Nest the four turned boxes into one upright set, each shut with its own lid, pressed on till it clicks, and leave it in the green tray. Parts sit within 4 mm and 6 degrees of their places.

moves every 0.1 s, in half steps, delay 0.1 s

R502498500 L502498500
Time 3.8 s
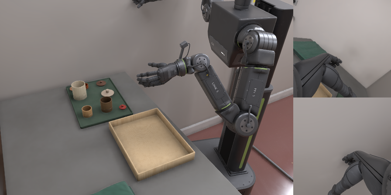C535 R486592588420557482473492596080t513490603i518589604m503590605r489590602l476588586e569541627 L498619458410519540540495592081t513510603i518411604m503411605r489410602l476412586e592665439

B503503503
B509510510
B518521521
B527531531
B534540539
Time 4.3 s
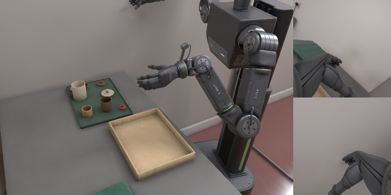C535 R478592574421557477467493594080t513490603i518589604m503590605r489590602l476588586e559541615 L497618444408519535535496594081t513510603i518411604m503411605r489410602l476412586e593665429

B538545544
B540548547
B540548547
B538546545
B533541540
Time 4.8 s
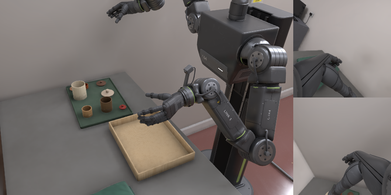C535 R459592520426558465452492588080t513490603i518589604m503590605r489590602l476588586e532541577 L499619396404519519519495598081t513510603i518411604m503411605r489410602l476412586e596665398

R506498503 B527533532
B520523523
B512512513
hold
hold
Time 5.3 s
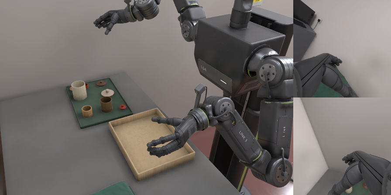C535 R454592496429558460446492584080t513490603i518589604m503590605r489590602l476588586e523541559 L503619375403519512512495599081t513510603i518411604m503411605r489410602l476412586e599665385

hold
hold
hold
L501502496
hold
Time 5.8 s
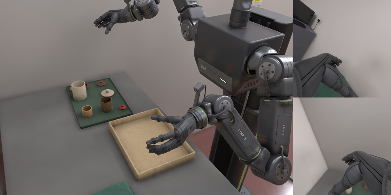C535 R454592497429558460446492584080t513490603i518589604m503590605r489590602l476588586e523541559 L503619376403519512512495599081t513510603i518411604m503411605r489410602l476412586e599665385

hold
hold
Ri499500500m500494500r500499500
Ri497500500m500472495r500483501l501493503
Ri496500500m501453477r501456489l503469505
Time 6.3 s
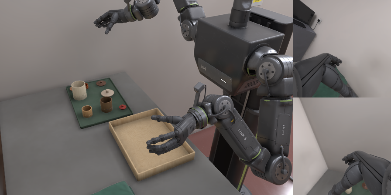C535 R454592497429558459446492584080t513490603i516589604m503578605r489585603l477586587e523541559 L503619376403519512512495599081t513510603i518411604m503411605r489410602l476412586e599665385

Ri496500500m502458464r502448464l505449488
Rm502478468r502466456l505456464
Rm501494482r501489470l500479463
Rm500498493l502498478
Rm500500495r500500495l502500494
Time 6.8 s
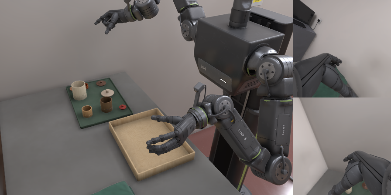C535 R454592497429558459446492584061t513489603i513589604m505537566r491533559l481533553e523541559 L503619376403519512512495599081t513510603i518411604m503411605r489410602l476412586e599665385

Rt500502501i500493502m500500497l501500497
R502500501t500508501i500487501
R502502501t500512501i500485501
Rt500511501i500489500
Ri500489500
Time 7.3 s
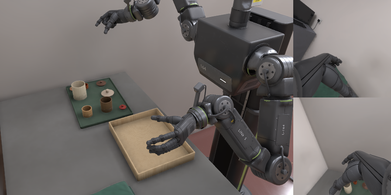C535 R454592497429558459446492584042t513500606i513573605m505537563r492533556l482533550e522541559 L503619376403519512512495599081t513510603i518411604m503411605r489410602l476412586e599665385

Rt500504499i500488500
Rt500504498i500489500
Rt500507499i500492500
Rt500510500i500494500
Rt500511500i500495500
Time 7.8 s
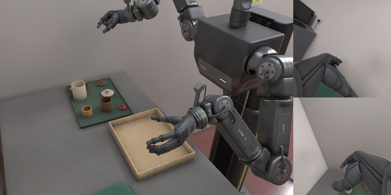C535 R454592497429558459446492584024t513510605i513558606m505537562r492533556l482533550e522541559 L503619376403519512512495599081t513510603i518411604m503411605r489410602l476412586e599665385

Rt500511500
R506498502t500502500i500497500
Rt500509498i501489497m500500499r500501499l500500499
Rt500502500i500500499m501500500l500500499
Rt500504500i500503500m500500501l501500500
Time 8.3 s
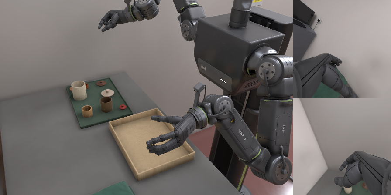C535 R454592497429558459446492584008t513522604i513549604m505537562r492534555l482533550e523541559 L503619376403519512512495599081t513510603i518411604m503411605r489410602l476412586e599665385

Rt501509498i501494498m500500499r500500499l500500499
Rt500501500i500503501m499500500r500500501l500500501
Rt500506499i500496499m500500499r500499500l499500500
R502502499499500498500t499497501i499506501m500500501r500500501l500500501
R505522497487502488500i499504501
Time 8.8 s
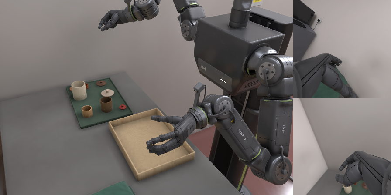C535 R454592497429558459446493584004t513527604i513550604m505537562r492534555l482533550e523541559 L503619376403519512512495599081t513510603i518411604m503411605r489410602l476412586e599665385

R508556492464506472500e478522513
R519600482435514448500e462540525
R535638468405526421500e449560536
R561660450376546397500e438586548
R585660429354570373500e435612557
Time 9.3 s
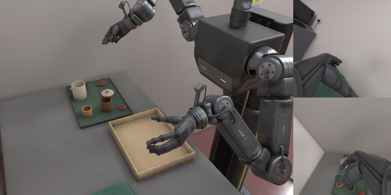C535 R459613492445557439466551579009t513524604i513555605m505537563r492534556l482533550e515550564 L503619376403519512512495599081t513510603i518411604m503411605r489410602l476412586e599665385

R600640410341598349500e438636562
R599602400335626326500e448658565
R575562402338650305500e464676565
R535534420347666288500
R485526455360674277500
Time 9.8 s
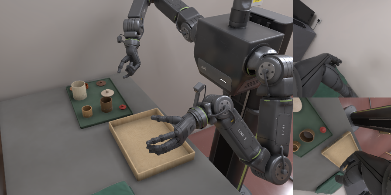C535 R476634472441543431579549463009t513524604i513555605m505537563r492534556l482533550e505580576 L503619376403519512512495599081t513510603i518411604m503411605r489410602l476412586e599665385

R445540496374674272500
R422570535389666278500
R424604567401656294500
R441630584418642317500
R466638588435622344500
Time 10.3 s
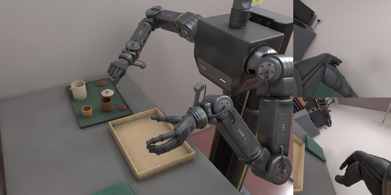C535 R463649478467576444461435435009t513524604i513555605m505537563r492534556l482533550e515614585 L503619376403519512512495599081t513510603i518411604m503411605r489410602l476412586e599665385

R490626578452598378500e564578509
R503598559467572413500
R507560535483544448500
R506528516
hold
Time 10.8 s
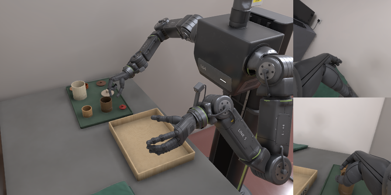C535 R463668489486576437407467482009t513524604i513555605m505537563r492534556l482533550e524625586 L503619376403519512512495599081t513510603i518411604m503411605r489410602l476412586e599665385

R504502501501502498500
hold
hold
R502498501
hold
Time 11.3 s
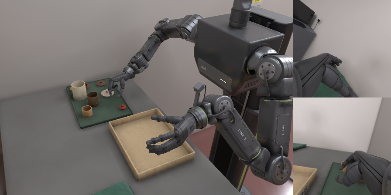C535 R463669489486576437407468483009t513524604i513555605m505537563r492534556l482533550e524625586 L503619376403519512512495599081t513510603i518411604m503411605r489410602l476412586e599665385

R501498502
R507504512502496492500
R514510526506492485500
R519518536509486473500
R523522537511482468500
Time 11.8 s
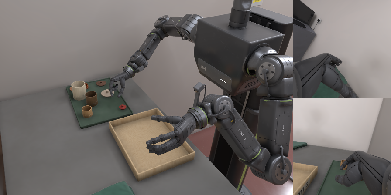C535 R465670493493579438405475479009t513524604i513555605m505537563r492534556l482533550e523618588 L503619376403519512512495599081t513510603i518411604m503411605r489410602l476412586e599665385

R522524533511480466500
R522526526510482470500
R516524517508488479500e496492499
R513520507
R508512502
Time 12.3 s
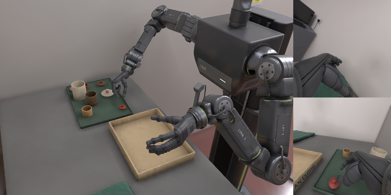C535 R469676498515581444406495467009t513524604i513555605m505537563r492534556l482533550e520610588 L503619376403519512512495599081t513510603i518411604m503411605r489410602l476412586e599665385

R504506499501498498500
R502502499
hold
hold
hold
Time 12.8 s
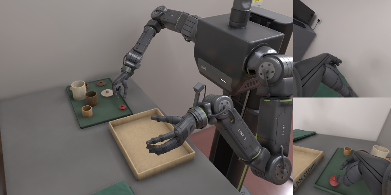C535 R469677498516581444406496467009t513524604i513555605m505537563r492534556l482533550e519610588 L503619376403519512512495599081t513510603i518411604m503411605r489410602l476412586e599665385

hold
R505506497
R505514495
R506522493e497522495
R506526491e499526496
R507528489e500532494
R507528487e498530493
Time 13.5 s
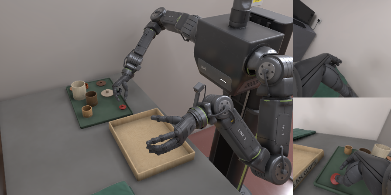C535 R470681497516581444406496467009t513524604i513555605m505537563r492534556l482533550e519614587 L503619376403519512512495599081t513510603i518411604m503411605r489410602l476412586e599665385

R505526489e498528493
R504522491e501524496
R503516495e499516496
R503510497e501514496
Re501508498
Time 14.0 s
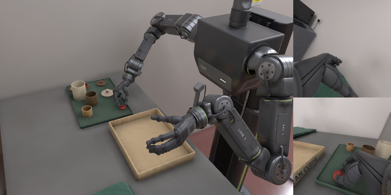C535 R470686495516581444406496467009t513524604i513555605m505537563r492534556l482533550e519618586 L503619376403519512512495599081t513510603i518411604m503411605r489410602l476412586e599665385

R502502499
hold
hold
hold
Rt499499501
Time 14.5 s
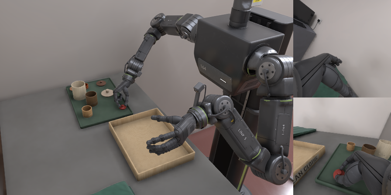C535 R470686495516581444406496467009t514524604i513555605m505537563r492534556l482533550e519619586 L503619376403519512512495599081t513510603i518411604m503411605r489410602l476412586e599665385

hold
Rt498498501
Rt498502500i500497500
Rt499506500i501495500
Ri501495500
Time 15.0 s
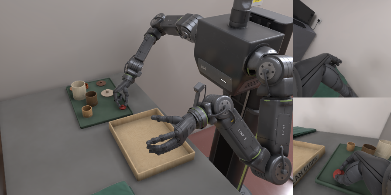C535 R470686495516581444406496467006t514526605i513552606m505537563r492534556l482533550e519619586 L503619376403519512512495599081t513510603i518411604m503411605r489410602l476412586e599665385

R502502501t499507500i501494500
Rt498502499i500498499
Rt499506498i501493498m500500499r500500499l500500499
Rt499511496i501489496m500500497r500500497l501500498
Rt499512496i502489496
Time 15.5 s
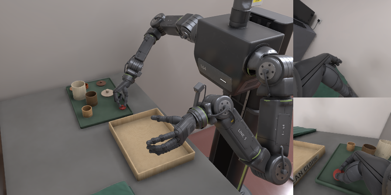C535 R470686495516581444406496467001t515529605i513550606m505537562r492534555l482533549e519619586 L503619376403519512512495599081t513510603i518411604m503411605r489410602l476412586e599665385

R504502501i502488496m500500497r500500498l501500498
Rm500500497r500500498l501500498
Rr500500498
Rm500500497r500500498l500500498
hold
Rm500500497r500500498l500500498
hold
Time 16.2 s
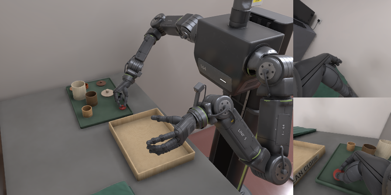C535 R470686495516581444406496467001t515530605i513550606m505537555r492534550l482533545e519619586 L503619376403519512512495599081t513510603i518411604m503411605r489410602l476412586e599665385

Rm500500498r500500498l500501498
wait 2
R498484506500502500500m500501499r500501499l500501499
R491468512500506500500
R468452529499512502500t499509497i501490496
R446448548499518502500t500506499i501493498r499501500
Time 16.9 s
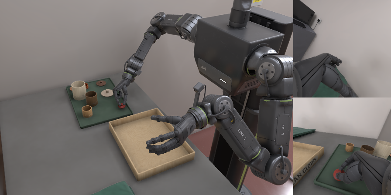C535 R468682497515581444405496469002t513530605i513550606m505538553r492534548l482535543e519616587 L503619376403519512512495599081t513510603i518411604m503411605r489410602l476412586e599665385

R423452567499526502500t500505498m500499501l500500501e517476513
R409460578500534500500t500507498i501492498m500499502r500501501e530506512
R403468586500540500500t500509497i501491497e537536508
R400474588500544500500t501510497e531546502
R400480590500546500500t501511497i502490497m500501499r500500499e516542496
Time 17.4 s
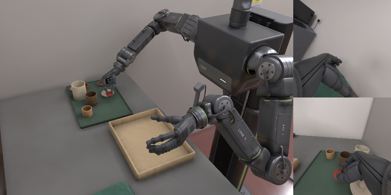C535 R450675512501581442400496492002t513529605i513550606m505537555r492536549l482535544e524616589 L503619376403519512512495599081t513510603i518411604m503411605r489410602l476412586e599665385

R400484588500546500500t501512496i502489496l500500499e498530491
R398490589500546500500m500500498r500501499e484516490
R400496588499544502500m500500499e473506487
R404502582501538502500r500501499
R414510575501532502500
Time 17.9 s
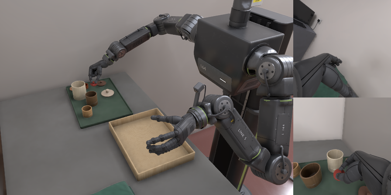C535 R428673530484581443403496523001t513530605i513550606m506538553r492536547l481535543e521618587 L503619376403519512512495599081t513510603i518411604m503411605r489410602l476412586e599665385

R430518560502524501500
R449524546502518501500
R468526529502512501500
R486522515t502511496
R497514505t502510497i501490497
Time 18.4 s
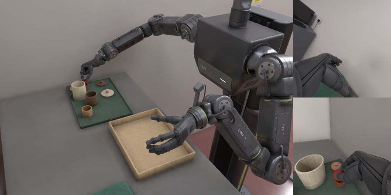C535 R417678539477581446406496534002t513529605i513550606m506538553r492537547l481535543e515620583 L503619376403519512512495599081t513510603i518411604m503411605r489410602l476412586e599665385

R502506501t502506498i501493498r500499500
Rt501505499i501494499m500500502r500499502l501500501
Ri501494498m500499503l501500502
Rr500499502l501499502
Rr500499502
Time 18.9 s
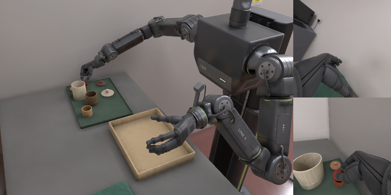C535 R417679540477581447406496535002t514528605i513550606m506537556r492535549l482534544e515621583 L503619376403519512512495599081t513510603i518411604m503411605r489410602l476412586e599665385

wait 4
R502496499
hold
hold
R502500501
R502502501
R502506501
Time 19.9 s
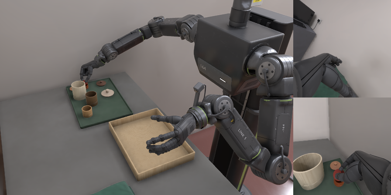C535 R417679540477581447406496535002t514528605i513550605m506537556r492535550l482534545e515621583 L503619376403519512512495599081t513510603i518411604m503411605r489410602l476412586e599665385

R502508501
R502510501
R502510501
R502510499
R504512499
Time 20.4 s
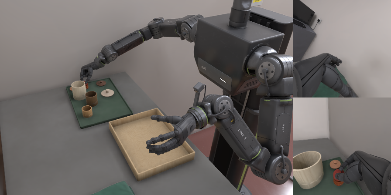C535 R417681540477581447406496535002t514528605i513550605m506537556r492535550l482534545e515623582 L503619376403519512512495599081t513510603i518411604m503411605r489410602l476412586e599665385

R504512499
R502512501
R502516499t499508498i501494498m500500501l500500501
R502518499i501492498r500500499
R502518499500500500500t498509497m500500499l500501499
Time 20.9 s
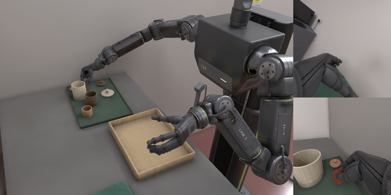C535 R417683540476581446406495535002t516529605i513550606m506537557r492535550l482534546e515625582 L503619376403519512512495599081t513510603i518411604m503411605r489410602l476412586e599665385

R502516501t498510497i501490497m500500498r500501498
R502506501t498511496i502489496m500500498
R502496501i502488496m500501498r499501498l500501498
R502486501
R502476499
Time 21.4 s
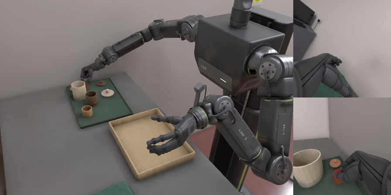C535 R417683540476581446406496535002t515529605i514549606m506538554r491536548l482535543e515624582 L503619376403519512512495599081t513510603i518411604m503411605r489410602l476412586e599665385

R502472499
R504476499t500508498i501492497m500500499
Rt500505499i500494498m500500501r500500501l500499501
R504492499m500499502r500500502l500499502
Ri501495498r500499502
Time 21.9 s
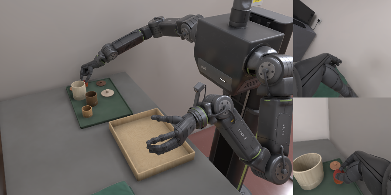C535 R417679540476581446406496535002t514528605i513550605m506537554r491536548l482535544e515621583 L503619376403519512512495599081t513510603i518411604m503411605r489410602l476412586e599665385

Rt501507498m500500502
hold
hold
hold
hold
Rt500505499r500500501l501499501e506512500
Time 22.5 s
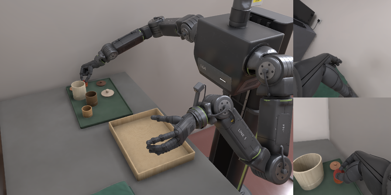C535 R417679540476581446406496535002t514529605i514550605m506537556r491535549l481534545e515621583 L503619376403519512512495599081t513510603i518411604m503411605r489410602l476412586e599665385

R502496499e509526496
R502482499e512516501
R502462499e509494506
R503434495500502500500
R505408487500506500500
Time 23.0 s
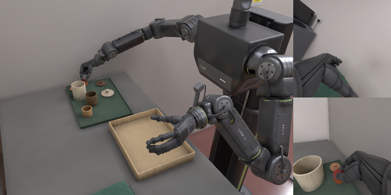C535 R417674540476581446406496535002t514529605i514550605m506537556r491535550l482533546e517622584 L503619376403519512512495599081t513510603i518411604m503411605r489410602l476412586e599665385

R511394468500510500500
R516392446502514501500t501507498
R524410417502518501500t501508497i501493498
R529432396500522500500t501509497i501492498r500500499l500501499
R533460383500524500500t501509497i501490497m500500499r500501498
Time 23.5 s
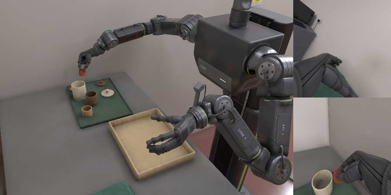C535 R420655528471582450411496545002t514530605i514551605m506537556r491535550l482534545e515619584 L503619376403519512511495599081t513510603i518411604m503411605r489410602l476412586e599665385

R534482379499524502500t501510497i501489497m500500498l500501498
R535500375499524502500t501511497i502488496r500501498e446584430
R536512371499524502500m500500498e448614406
R530518384500520500500
R525518405500514500500t501511496e457552427
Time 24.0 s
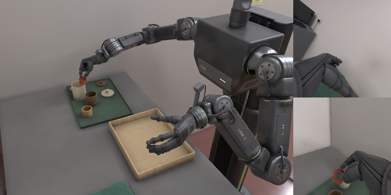C535 R426656501462582457421495561001t514529605i514550606m506537553r491536548l482535544e504633570 L503619376403519512511495599081t513510603i518411604m503411605r489410602l476412586e599665385

R520518425500510500500t501510497i501490497r500500499l500501499e449484458
R519518437499508502500t500506498i500494498e436426477
R518522447500508500500t501507498i501492498m500500501r500500501l501500500e429394479
R517532451498510499500t500509497i501491497r500500501l501499501e428388467
R517538453499510498500t501510497i502490497e429394446
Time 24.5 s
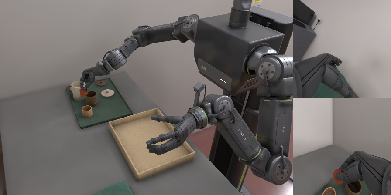C535 R430660488459581458424495565002t514529605i513550606m506537554r492536548l482535543e492622562 L503619376403519512511495599081t513510603i518411604m503411605r489410602l476412586e599665385

R513542458501510498500t501511496i502489496m500500499r500500499e438414436
R511544466502508499500l500500499e452442438
R508540477i502488496e470472455
R507532487e483492469
R505520495t500508498i501492498
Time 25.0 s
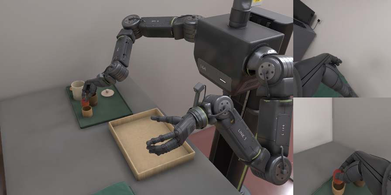C535 R431669481457581461428495569001t515529605i514550606m506537553r492536547l482535543e483611552 L503619376403519512512495599081t513510603i518411604m503411605r489410602l476412586e599665385

Rt500505498i500495498m500500501r500500501l500500501 L502498501
Rt500505499m500500502r500500502l500500502
Rm500500503
Rr500499502l501499502
hold
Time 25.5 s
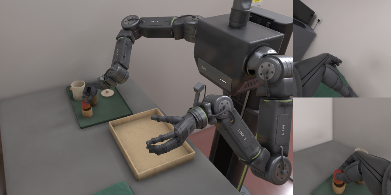C535 R432670481457581461428495569002t514529605i513550605m506537556r492535550l482534545e482611551 L503619376403519512512495599081t513510603i518411604m503411605r489410602l476412586e599665385

hold
R501500502496502499500
R502502507495502497500
R502506507
R503508505
R502512501
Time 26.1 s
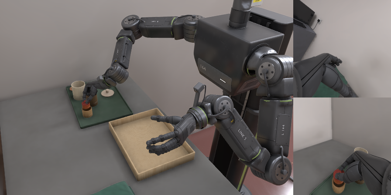C535 R432671482458581459428498570002t514529605i513550605m506537556r492535550l482534546e483611552 L503619376403519512512495599081t513510603i518411604m503411605r489410602l476412586e599665385

R502516501
R502530501
R502540501
R502538501
R502530501
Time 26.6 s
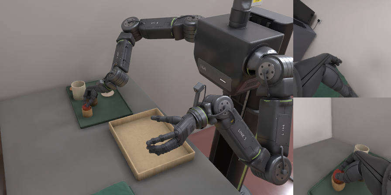C535 R432677482458581459428498570002t514529605i513550605m506537556r492535550l482534546e483614550 L503619376403519512512495599081t513510603i518411604m503411605r489410602l476412586e599665385

R502518501
hold
hold
R502500501
hold
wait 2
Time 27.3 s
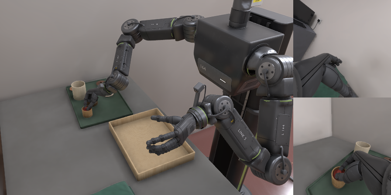C535 R432680482458581459428498570002t514529605i513550605m506537556r492535550l482534546e483615550 L503619376403519512512495599081t513510603i518411604m503411605r489410602l476412586e599665385

Rt500503499i501497499
Rt500499500i500499500
Ri500501500
Rt500499500i499502500
Rt500498500i500502500
Rt500497500i500503500
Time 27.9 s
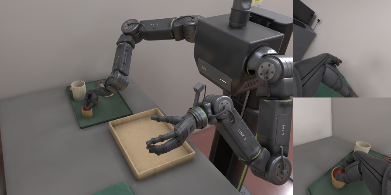C535 R432680482458581459428498570005t514527605i513552605m506537556r492535550l482534546e483615550 L503619376403519512512495599081t513510603i518411604m503411605r489410602l476412586e599665385

Rt500497500m500500502r500500502l500500501
Rt499498500m500499503
Rl500500501
Rt499497500i499502500r500500501l500500501
Rl500500501
hold
